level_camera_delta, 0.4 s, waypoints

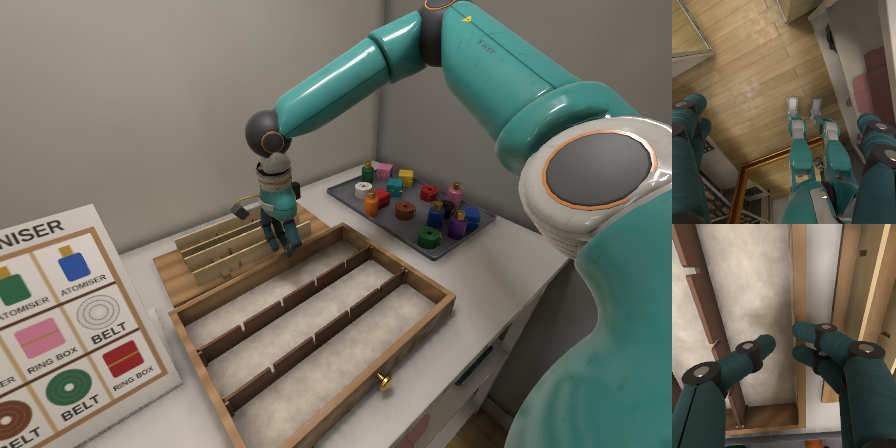R -115 394 475, -3 100 4, -64 -5 77, 14, tips 0 -16 145, 12 15 146, -12 15 146. L -143 269 -283, 0 100 0, -17 0 99, 126, tips 0 75 145, 12 -74 147, -12 -74 147. Base. Camera 1323, -1 58 81, 100 2 0

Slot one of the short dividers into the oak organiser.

R427505558501502501500t500500500i500500500m500500500 L500500500 B500500500
